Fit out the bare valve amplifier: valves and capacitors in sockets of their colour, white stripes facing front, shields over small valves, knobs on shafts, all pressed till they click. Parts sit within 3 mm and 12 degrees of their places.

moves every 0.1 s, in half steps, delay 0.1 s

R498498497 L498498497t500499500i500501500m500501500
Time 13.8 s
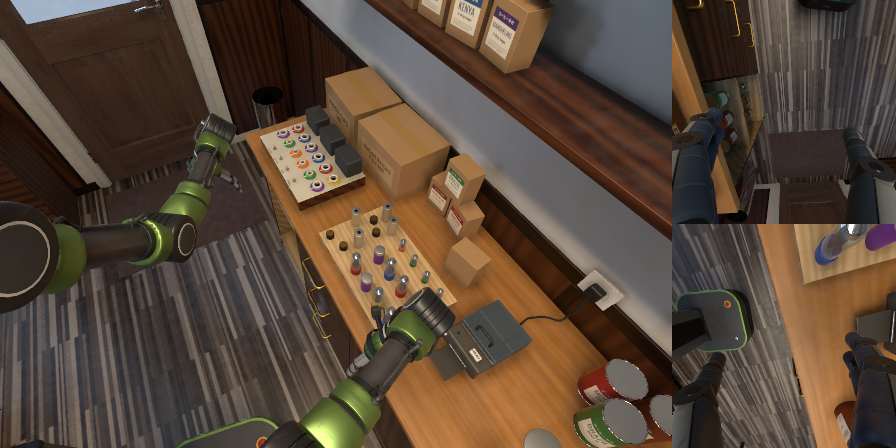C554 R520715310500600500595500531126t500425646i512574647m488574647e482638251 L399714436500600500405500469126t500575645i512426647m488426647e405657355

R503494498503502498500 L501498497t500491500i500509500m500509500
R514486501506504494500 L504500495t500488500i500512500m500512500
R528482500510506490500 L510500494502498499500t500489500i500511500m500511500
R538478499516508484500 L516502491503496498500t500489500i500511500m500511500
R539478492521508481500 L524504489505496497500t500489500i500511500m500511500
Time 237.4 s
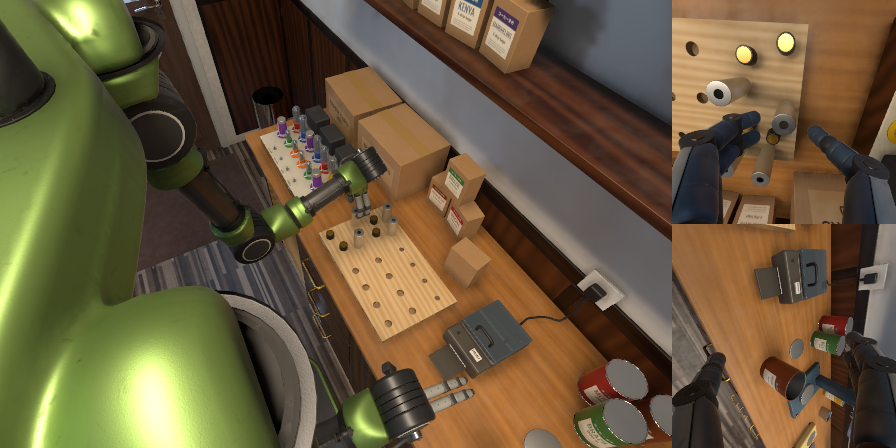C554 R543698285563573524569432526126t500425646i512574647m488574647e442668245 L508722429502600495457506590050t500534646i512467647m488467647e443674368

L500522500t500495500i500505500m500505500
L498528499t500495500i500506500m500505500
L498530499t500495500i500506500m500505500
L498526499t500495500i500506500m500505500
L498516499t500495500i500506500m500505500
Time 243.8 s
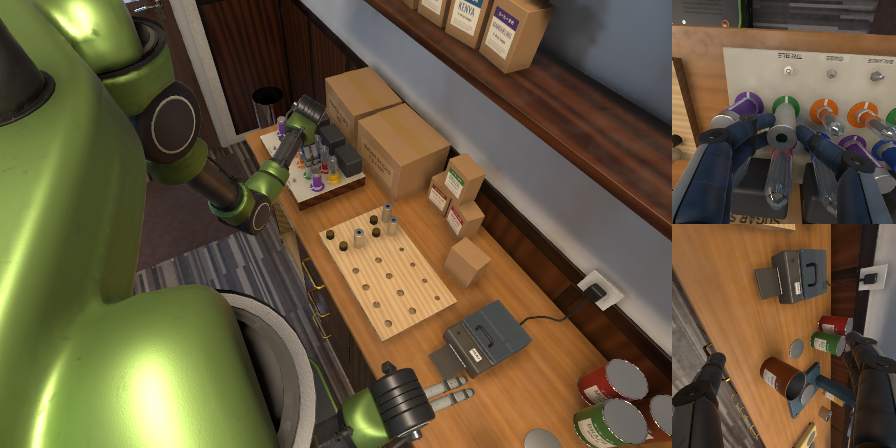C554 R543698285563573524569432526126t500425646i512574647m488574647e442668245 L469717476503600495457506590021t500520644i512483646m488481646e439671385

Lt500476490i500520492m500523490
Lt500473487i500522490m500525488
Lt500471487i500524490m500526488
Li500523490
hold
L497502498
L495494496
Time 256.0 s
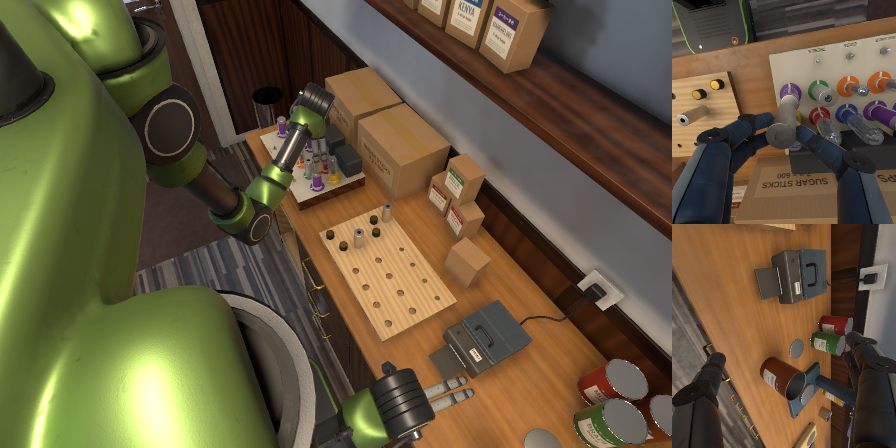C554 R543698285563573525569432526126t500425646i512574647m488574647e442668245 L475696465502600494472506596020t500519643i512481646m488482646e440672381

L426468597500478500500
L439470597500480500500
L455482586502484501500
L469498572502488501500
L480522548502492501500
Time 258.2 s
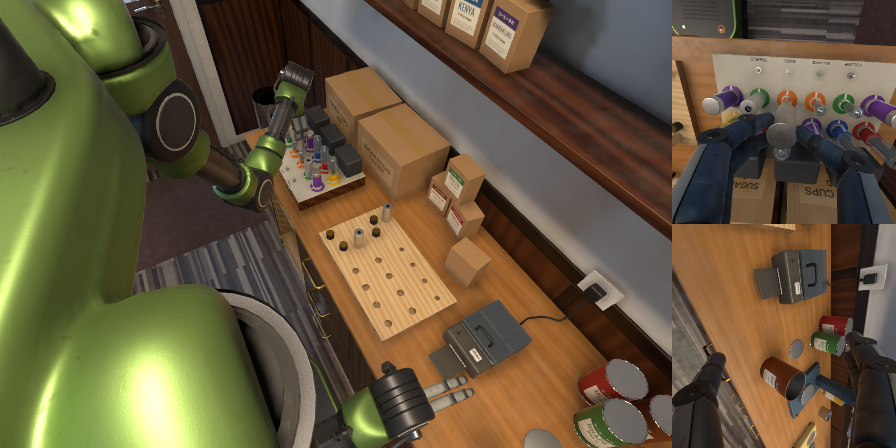C554 R543698285563573524569432526126t500425646i512574647m488574647e442668245 L461700489503600495457506590020t500519644i512481646m488482646e440666397

L502530497500498500500
L502536497
L500542497
L500546497
L498546496
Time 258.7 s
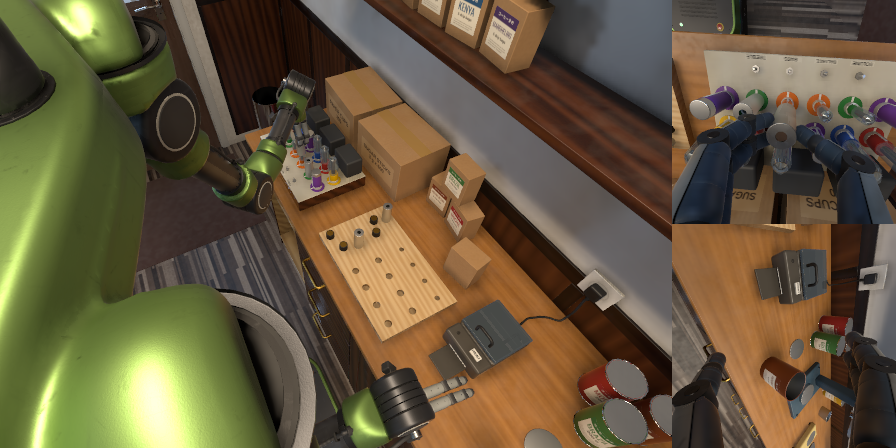C554 R543698285563573524569432527126t500425646i512574647m488574647e442668245 L462708489503600495456506590020t500519644i512481646m488482646e440667396

L498542496
L500534497
L500522497
L500512497
hold
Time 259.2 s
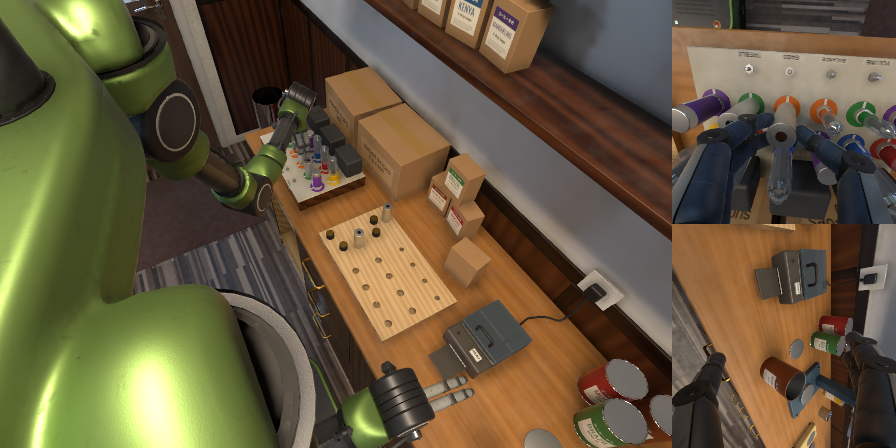C554 R543698285563573524569432527126t500425646i512574647m488574647e442668245 L462716489503600494456506590020t500519644i512481646m488482646e440667395

Lt500473488i500526487m500524488
hold
hold
L498498499
L500500500501502498500
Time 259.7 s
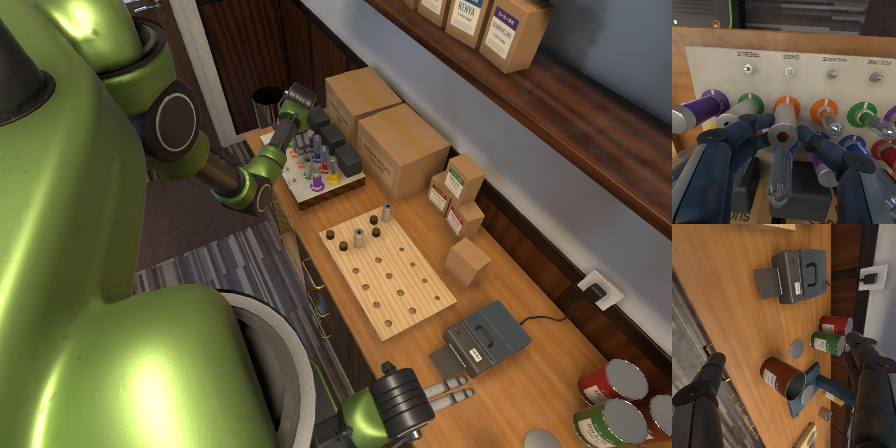C554 R543698285563573524569432526126t500425646i512574647m488574647e442668245 L461716489503600495456506590020t500520644i512482645m488483645e440667395

L500502500i500525488m500522490
L498506499
L500508497
L500510497
hold
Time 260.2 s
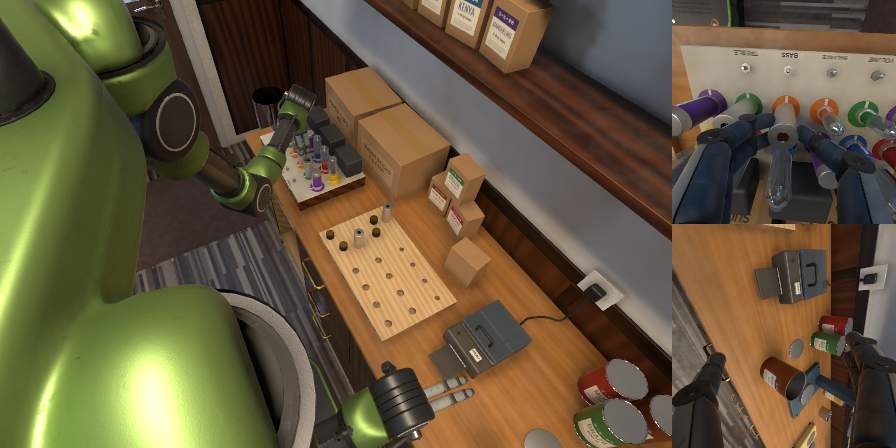C554 R543698285563573524569432526126t500425646i512574647m488574647e442668245 L462717489503600495457506590020t500520644i512482645m488483645e440667395

hold
hold
hold
L497498498
L494492498
L494490498
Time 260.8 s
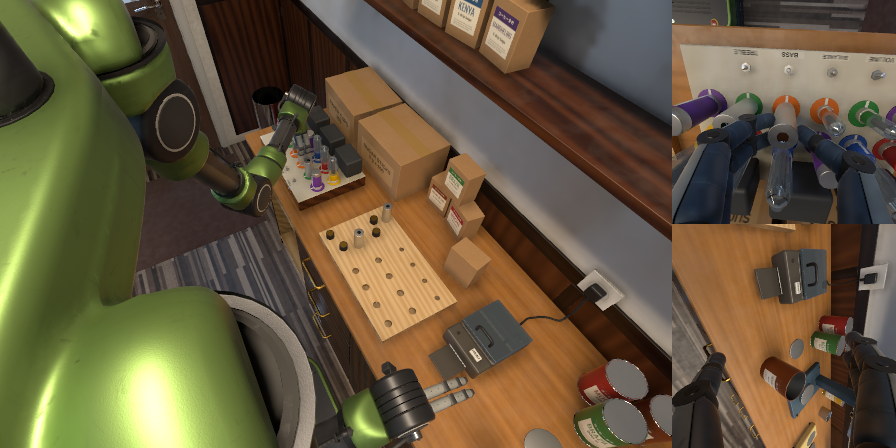C554 R543698285563574524569432527126t500425646i512574647m488574647e442668245 L461717489503600495457506590020t500520644i512482645m488483645e439667395

L497492498
L500498497
L500504497
L500508497
L500508497
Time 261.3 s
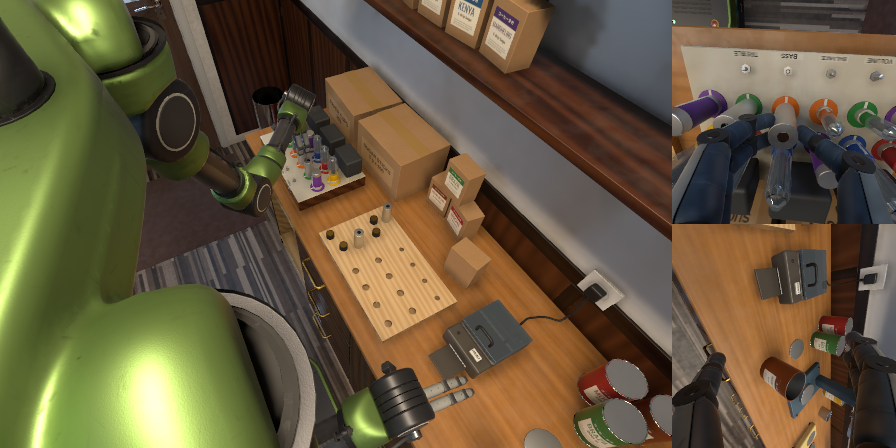C554 R543698285563573524569432526126t500425646i512574647m488574647e442668245 L461717489503600495457506590020t500520644i512482645m488483645e439667395

hold
hold
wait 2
L498504496
L498510496
L498514496
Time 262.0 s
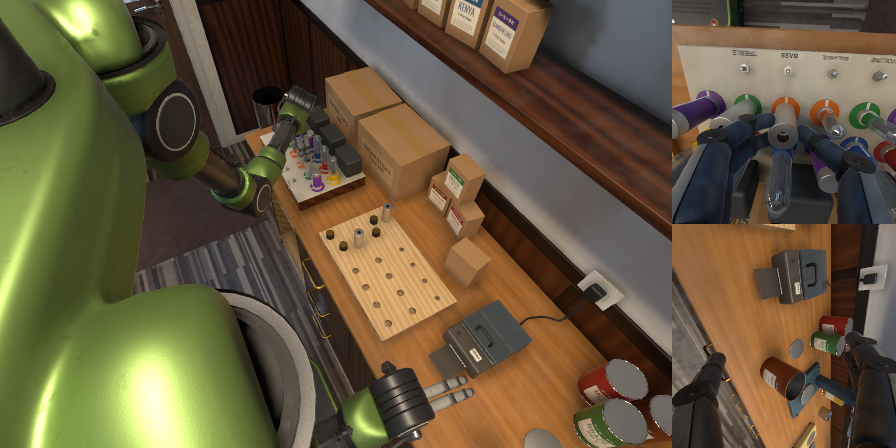C554 R543698285563573524569432526126t500425646i512574647m488574647e442668245 L461719489503600495457506590020t500520644i512482645m488483645e439667394

L500516497
L498518496
L498522496
L498524496
hold
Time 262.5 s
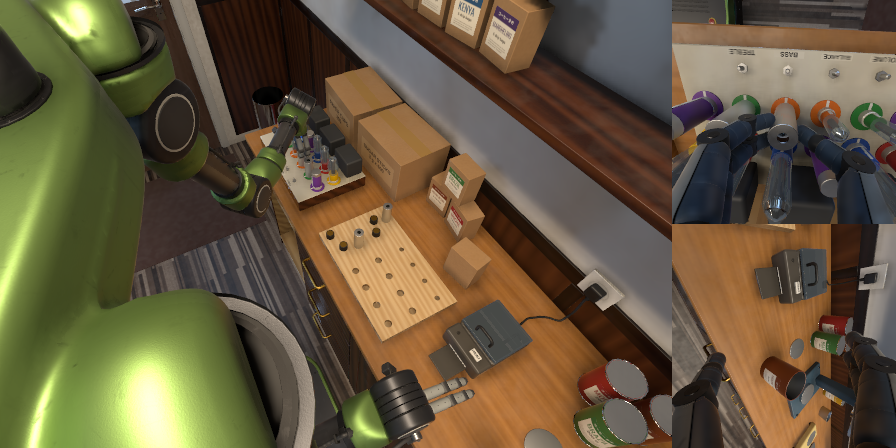C554 R543698285563573525569432526126t500425646i512574647m488574647e442668245 L461720489503600496457505590020t500520644i512482645m488483645e439667395

Lt500470485i500523491m500522491
hold
hold
L497504495
L497492495
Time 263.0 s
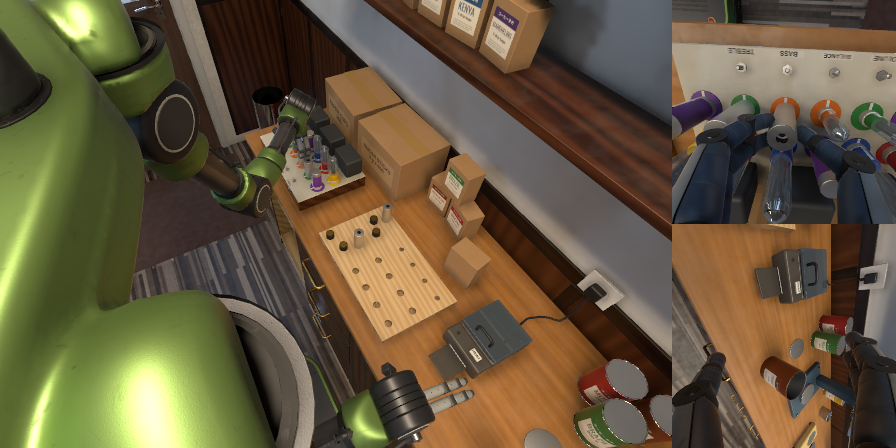C554 R543699285563573525569432526126t500425646i512574647m488574647e442668245 L462720490503600496457505590020t500520644i512482645m488483645e439667395

L497490495
hold
hold
hold
hold
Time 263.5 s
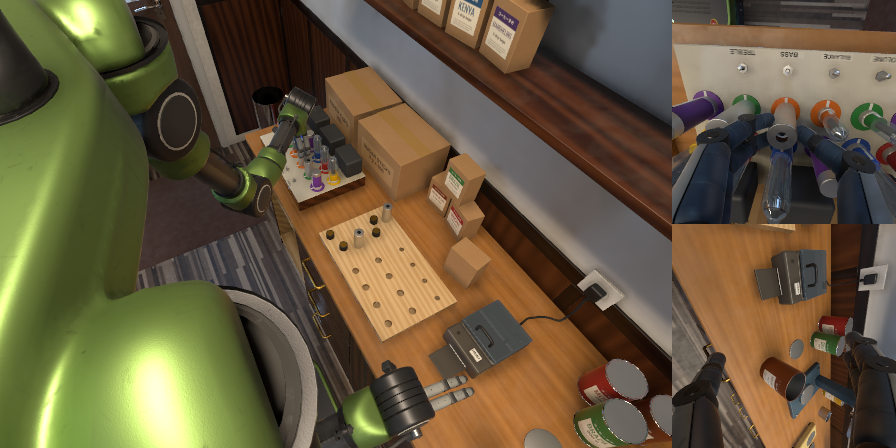C554 R543698285563574524569432527126t500425646i512574647m488574647e442668245 L461719490503600495457506590020t500520644i512482646m488482646e439667394

hold
L498496496t500484494i500513496m500512496
L498498496t500501500i500501500m500501500
Lt500501500i500499500m500499500
L498494496t500502500i500497500m500497500
L497482498t500502500i500496500m500496500
L499466494t500507500i500491500m500490500
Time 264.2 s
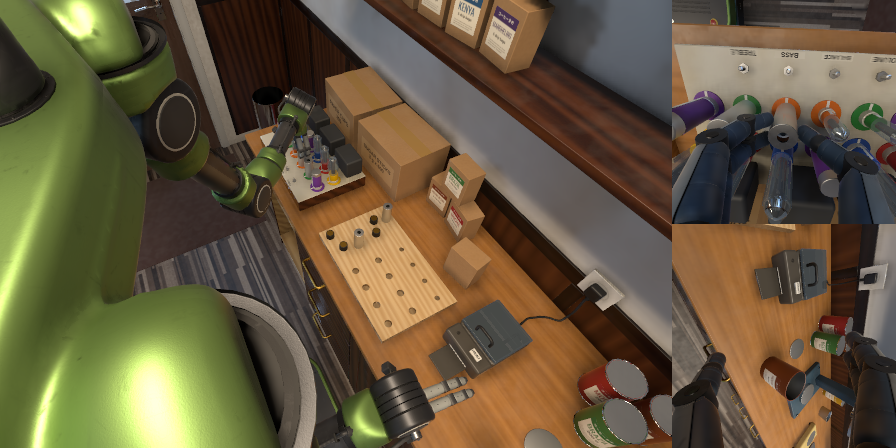C554 R543698285563573524569432526126t500425646i512574647m488574647e442668245 L461719489503600495457506590027t500523645i512479646m488480646e439667394

L508456483t500514500i500488500m500487500
L520456468500498500500t500510501
L539464444500496500500i500494500
L555472421499494502500
L569484404499492502500
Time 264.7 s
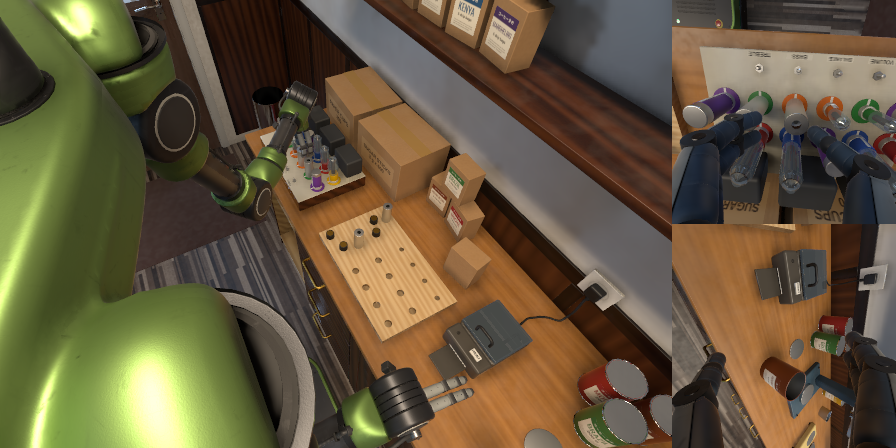C554 R543698285563573524569432527126t500425646i512574647m488574647e442668245 L466711483503600495456506589051t500535645i512467646m488467646e440669390

L576492392500490500500
L579498387500488500500
L579500387498486499500
L581502388498486499500
L582502389498486499500
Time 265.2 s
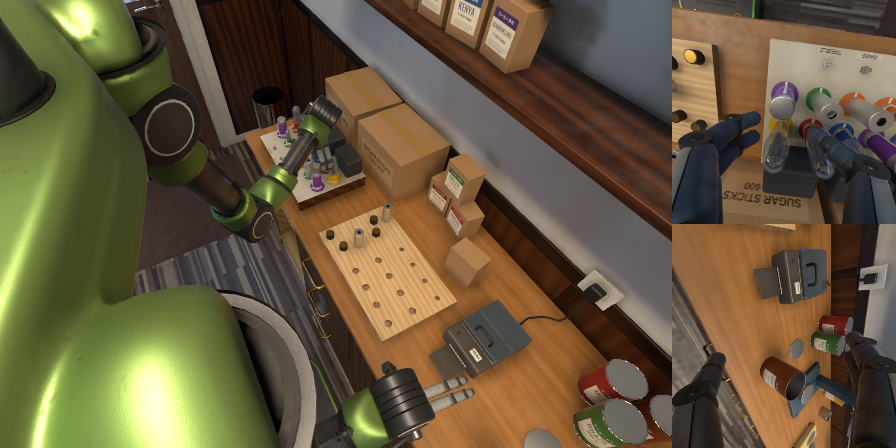C554 R543698285563573524569432526126t500425646i512574647m488574647e442668245 L484710458503600496447505585052t500535646i512467646m488466646e442672377

L590502395498488499500
L597502403497488500500
L609502418497488500500
L617502432498488499500
L625502451498488499500
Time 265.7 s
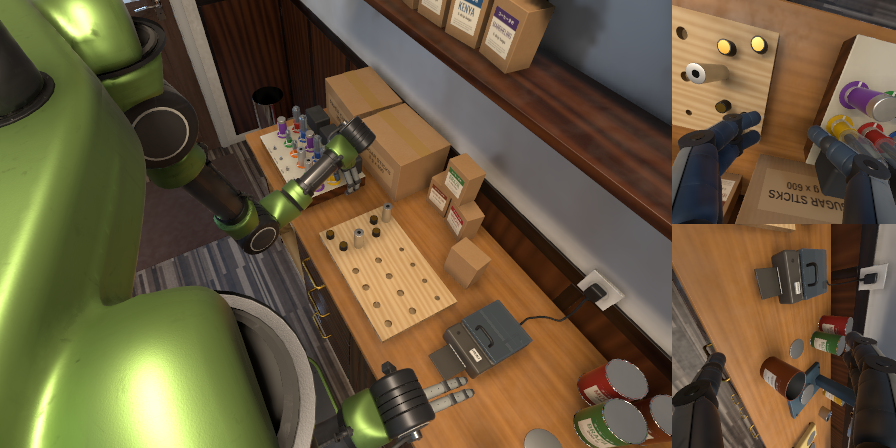C554 R543698285563573524569432526126t500425646i512574647m488574647e442668245 L507711438504600496439505579052t500535646i512467646m488466646e449672374

L627504468498488499500
L617510481498490499500
L601520485
L571534490498496499500
L545544495
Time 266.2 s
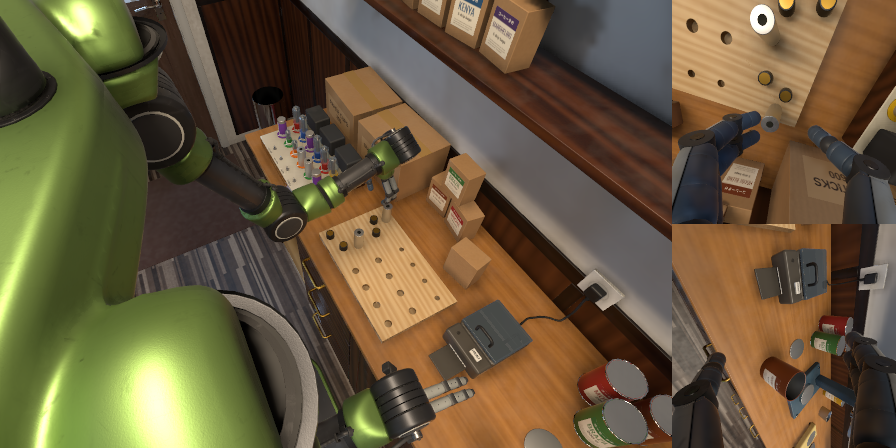C554 R543699285563574524569432526126t500425646i512574647m488574647e442668245 L531715434504600496434506575052t500535646i512467646m488466646e465665380

L520544498501498498500
L507536498
L500522497
L498510499
hold
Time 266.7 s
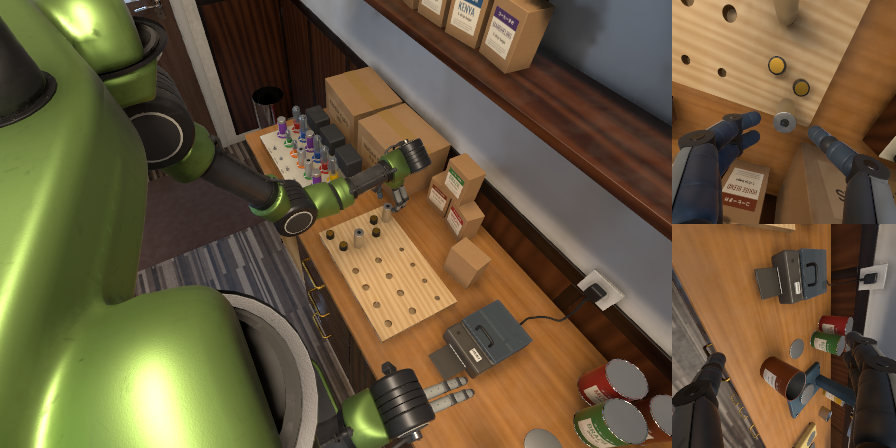C554 R543698285563573524569432526126t500425646i512574647m488574647e442668245 L534722433504600496434506575052t500535646i512467646m488466646e467664380

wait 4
L497500500
hold
hold
hold
L498504499t500496500i500504500m500504500
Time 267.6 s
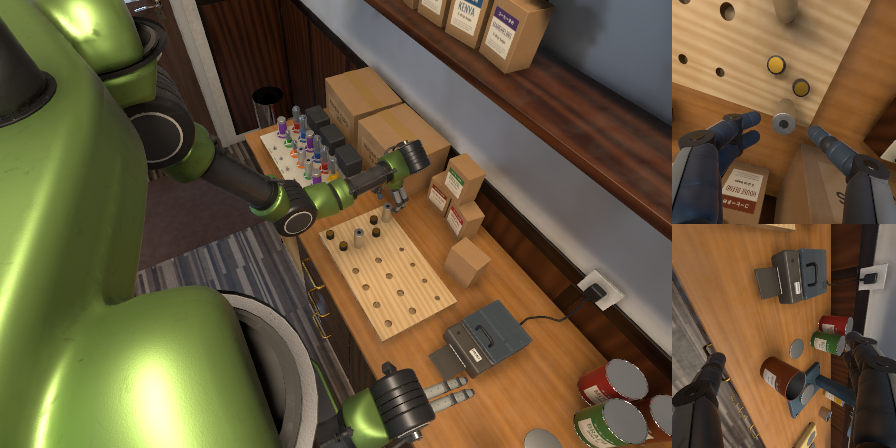C554 R543698285563573524569432526126t500425646i512574647m488574647e442668245 L534722434504600496434506575052t500535646i512467646m488466646e467664380

L498512499497500500500t500495500i500505500m500505500
L498522499t500495500
L500528500t500495500i500505500m500505500
L498528499t500495500i500505500m500505500
L498524499t500495500i500505500m500505500
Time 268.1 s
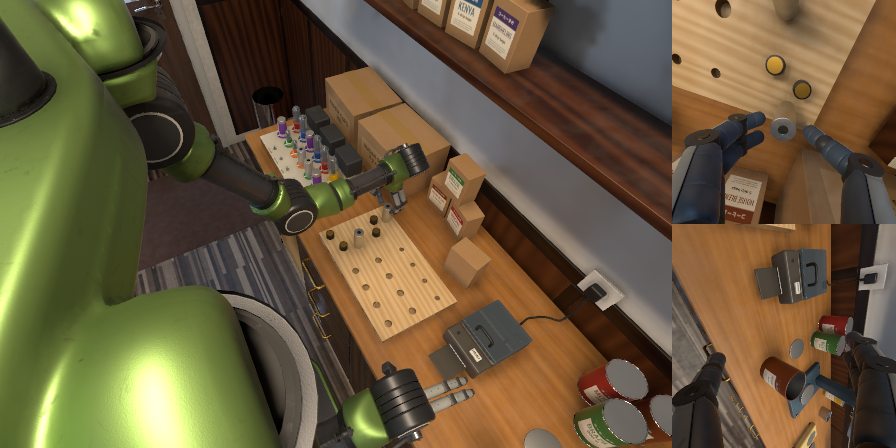C554 R543698285563573524569432526126t500425646i512574647m488574647e442668245 L534727434504600495434506575038t500528646i512473646m488473646e468663381

L498516499t500495500i500505500m500505500
Lt500495500i500505500m500505500
Lt500495500i500505500m500504500
Lt500495500i500505500m500504500
Lt500499500i500501500m500504500
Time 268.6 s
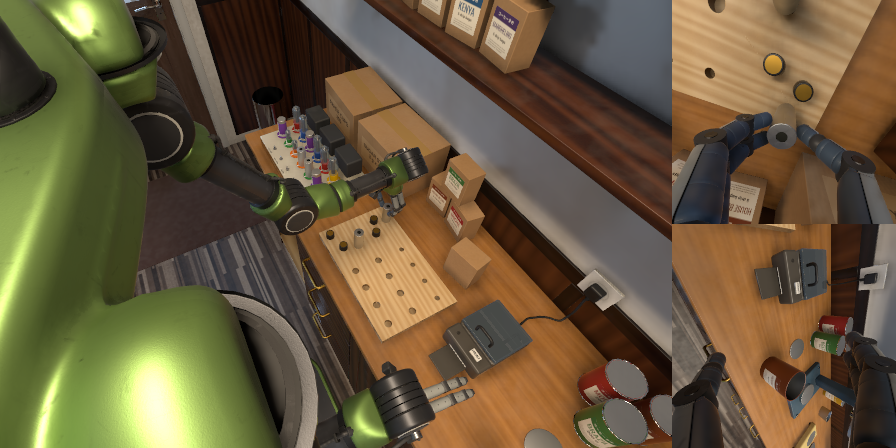C554 R543698285563573524569432526126t500425646i512574647m488574647e442668245 L534729434504600495434507575025t500522646i512479647m488479646e468663381

L498496499t500499500m500501500
L498482499500502500500t500487495i500510497m500508497
L498464499500504500500t500475489i500519493m500517494
L498436499500510500500t500474488i500520492m500519493
L497412500500514500500t500478490i500518493m500518493
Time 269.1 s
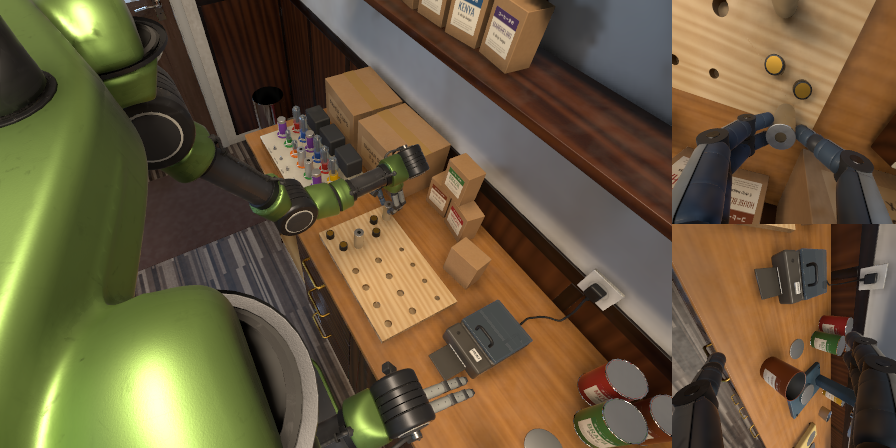C554 R543698285563574524569432526126t500425646i512574647m488574647e442668245 L534724434504600495436507576021t500519644i512481646m488480646e467663380

L496388502500518500500t500479491
L491376505500518500500t500478490i500519493m500519493
L483380512500518500500t500475488i500522491m500522491
L471392523500518500500t500472486i500524490m500524490
L456410539t500471485i500525489m500525489
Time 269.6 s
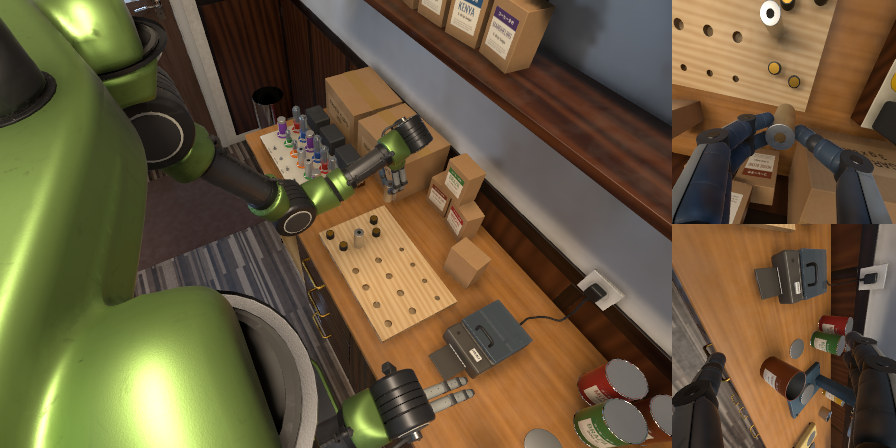C554 R543698285563573524569432526126t500425646i512574647m488574647e442668245 L531699436504600494447507584021t500518644i512481646m488480646e467664381

L441428555
L424450570502500501500
L414468580502494501500
L406484586500484500500
L401494590500476500500
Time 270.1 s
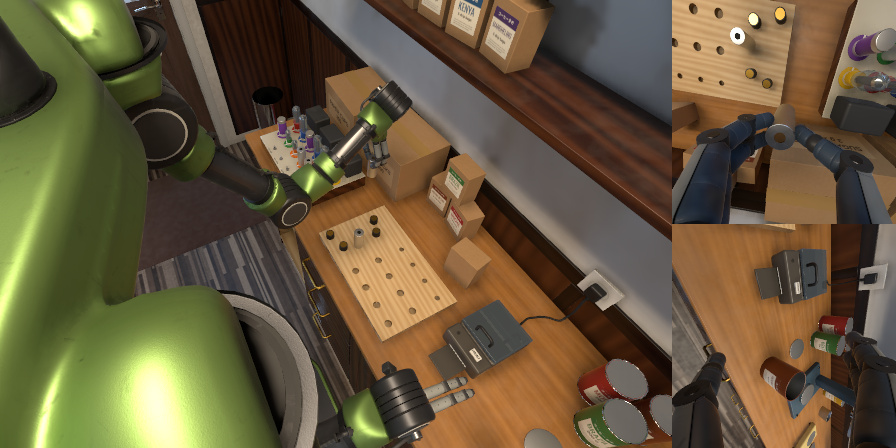C554 R543698285563573525569432526126t500425646i512574647m488574647e442668245 L516689451504600495446507584021t500518644i512481646m488480646e462664387

L398498593500474500500
L397500595502472501500
L397500595502472501500
L397498595502474501500
L397498595502476501500
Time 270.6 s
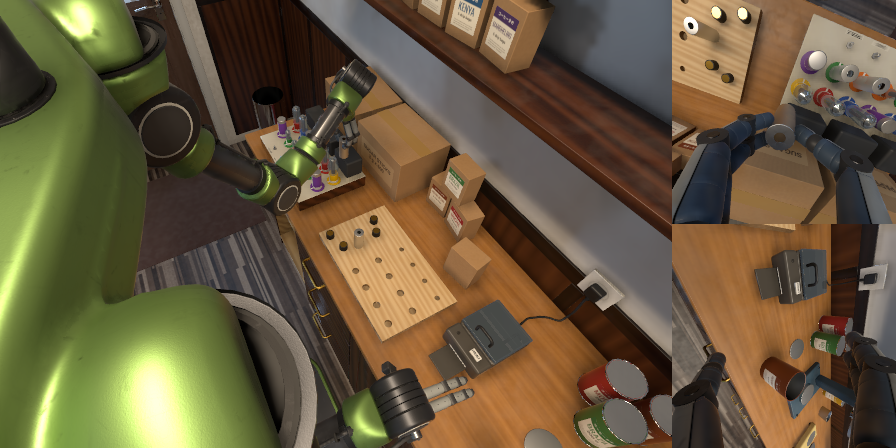C554 R543698285563573525569432526126t500425646i512574647m488574647e442668245 L492689474505600495428507570021t500518644i512481646m488480646e456662397

L397498595502478501500
L397500595500480500500
L398498593500482500500
L397498595502486501500
L398498593502488501500
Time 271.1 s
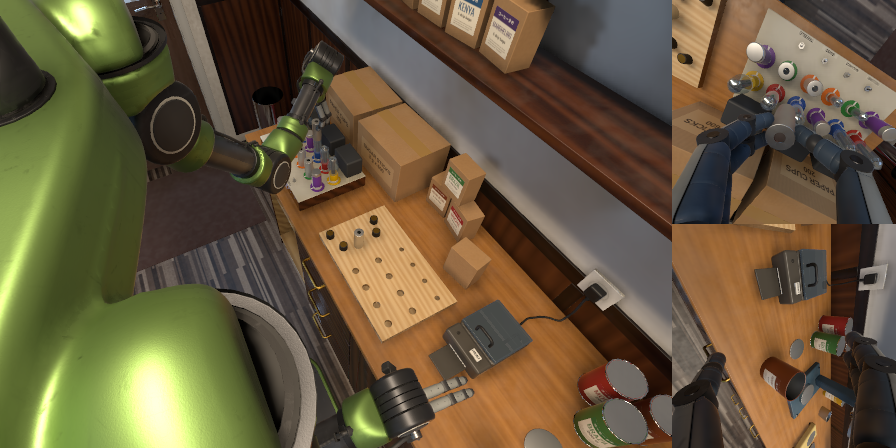C554 R543698285563573524569432526126t500425646i512574647m488574647e442668245 L472689493505600495420507560021t500518644i512481646m488480646e449657409

L398500593502490501500
L401502590502490501500
L409510583503492500500
L420520572503494500500
L442532551t500472486m500526488
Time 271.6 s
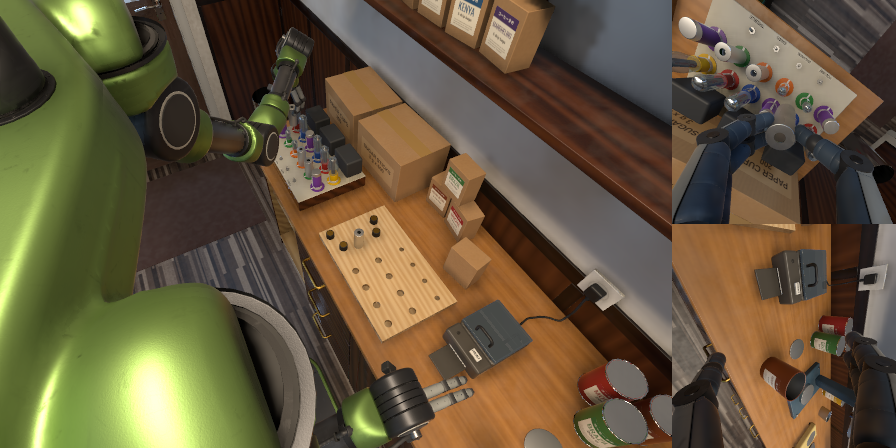C554 R543698285563573524569432527126t500425646i512574647m488574647e442668245 L451691512505600496416507554021t500518644i512481646m488480646e443648422

L462542531502498501500
L482542514
L493534505
L498520499
hold
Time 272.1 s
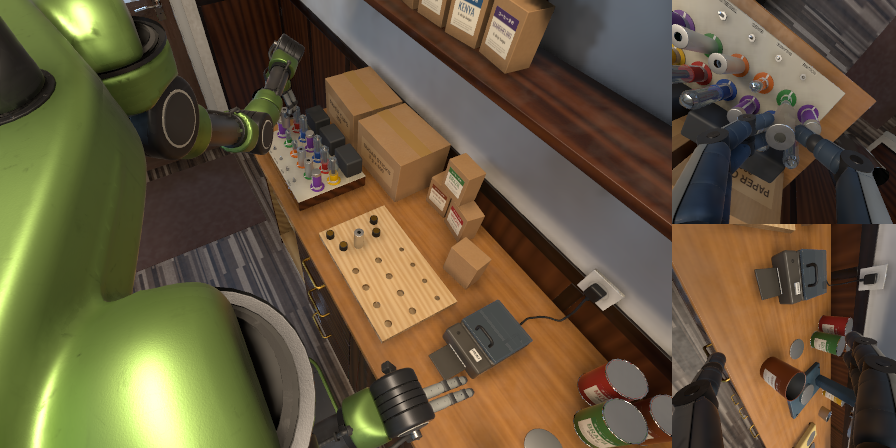C554 R543698285563574524569432526126t500425646i512574647m488574647e442668245 L446700517505600496416506554020t500518644i512481646m488480646e441646425

hold
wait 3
L501498496
hold
hold
L501496496
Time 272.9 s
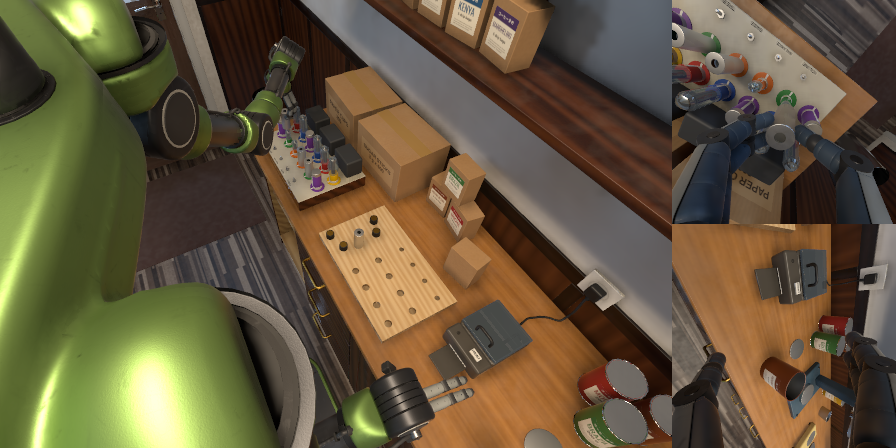C554 R543698285563573524569432527126t500425646i512574647m488574647e442668245 L447700517505600496416506553020t500518644i512481646m488480646e441646425

hold
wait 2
L498506496501498498500
L499514494
L499526494
L500532497
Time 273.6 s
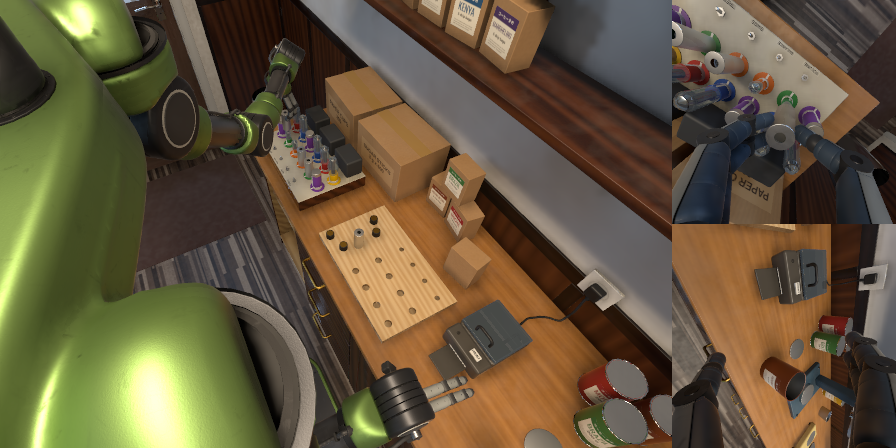C554 R543698285563573524569432527126t500425646i512574647m488574647e442668245 L447703516505600497415506553020t500518644i512481646m488480646e441647424

L500542497
L500546497t500473487i500526488
L500546497
L500542497
L500532497
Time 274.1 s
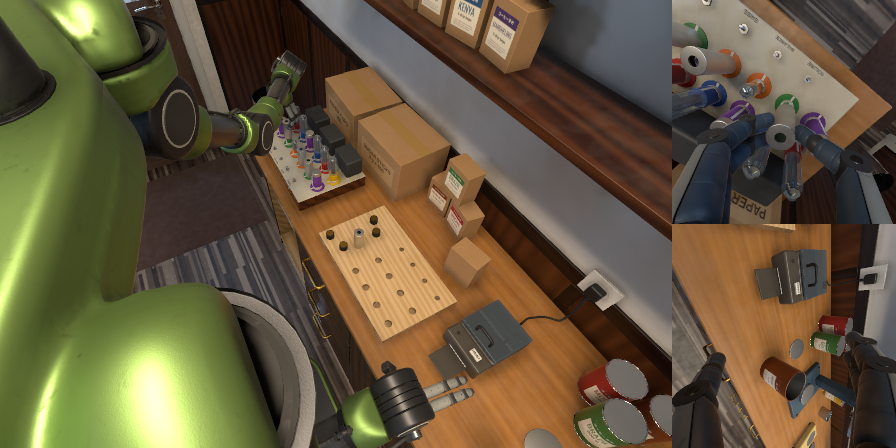C554 R543698285563573524569432527126t500425646i512574647m488574647e442668245 L447712517505600497415506553020t500518644i512481646m488480646e441646425

L498522496
hold
L498504496
hold
L500498497
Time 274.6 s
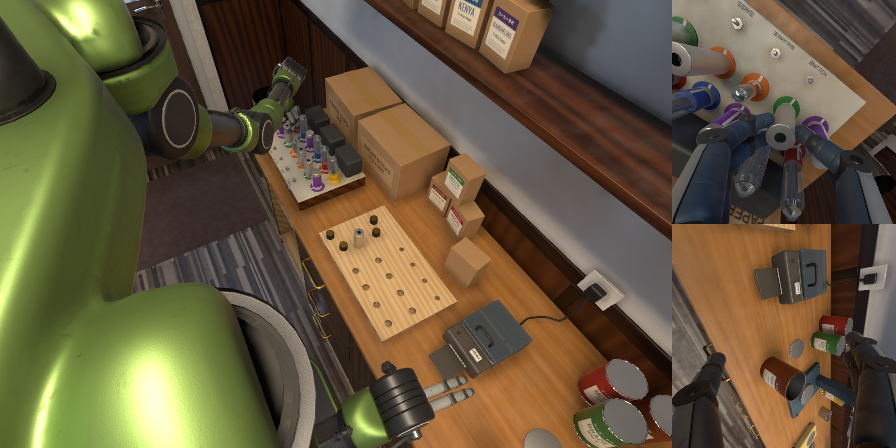C554 R543698285563573524569432526126t500425646i512574647m488574647e442668245 L447716516505600497415506553020t500518644i512481646m488480646e441646425

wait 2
L500498497
L497500498502502501500
L497502498
L498506496
L500508497
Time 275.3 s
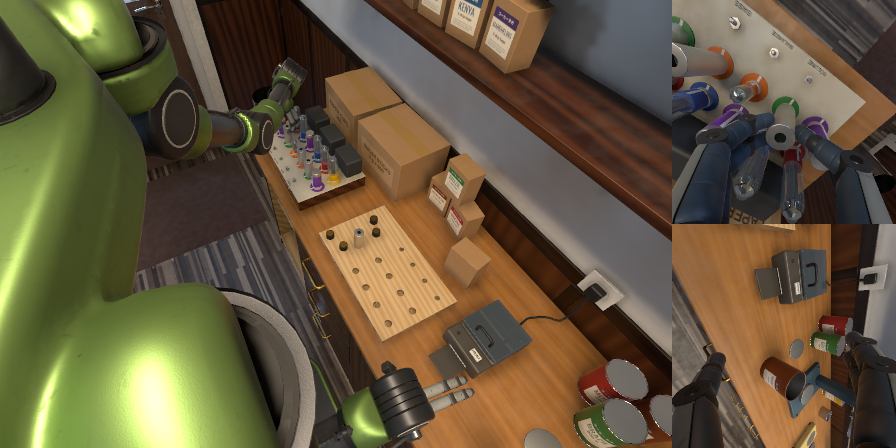C554 R543698285563573524569432527126t500425646i512574647m488574647e442668245 L447716517505600497416506554020t500518644i512481646m488480646e441646425

L500508497
hold
hold
hold
L497504498
L497510498
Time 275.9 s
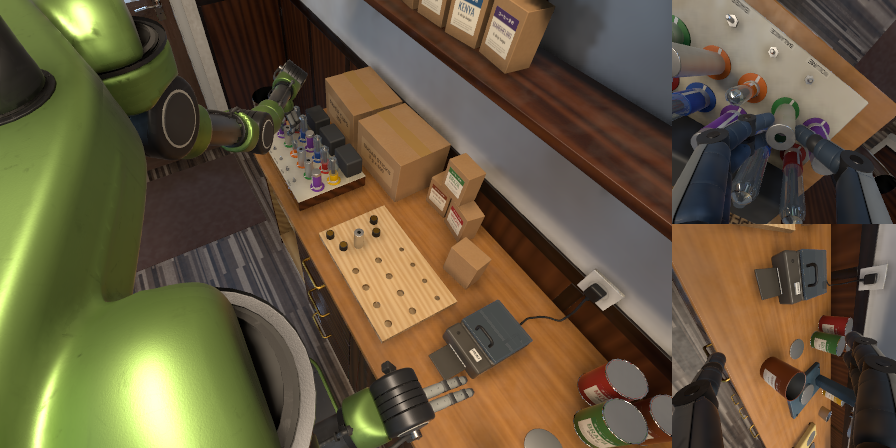C554 R543698285563573524569432527126t500425646i512574647m488574647e442668245 L447718517505600497416506554020t500518644i512481646m488480646e441645425

L497514498
L497514498
L497518495
L497522495
L498522496
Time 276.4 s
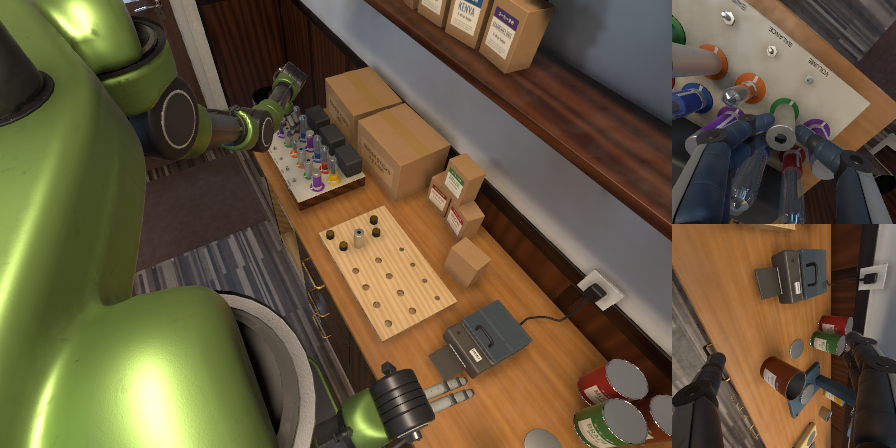C554 R543698285563573525569432526126t500425646i512574647m488574647e442668245 L446719517505600498416505554020t500519644i512482645m488481645e441644426

L498522496
Lt500470485i500523491m500523491
hold
hold
L497504495
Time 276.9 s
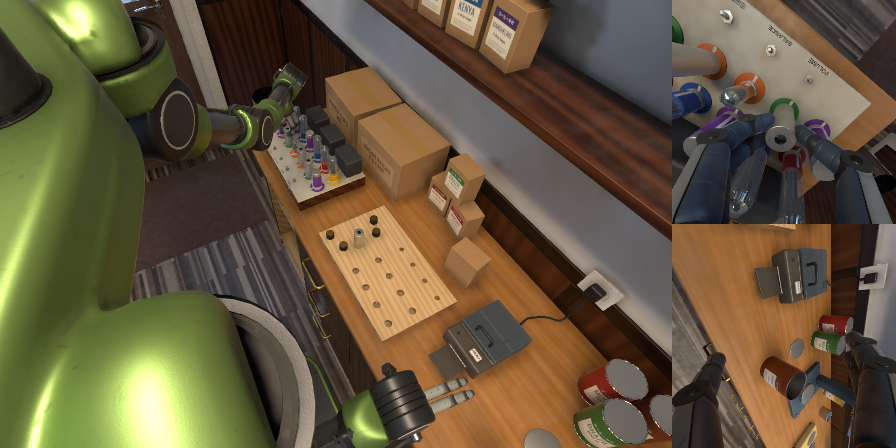C554 R543699285563573525569432526126t500425646i512574647m488574647e442668245 L446720517505600498416505554020t500518644i512482646m488480645e441644427

L498492496
L498490496
hold
hold
hold
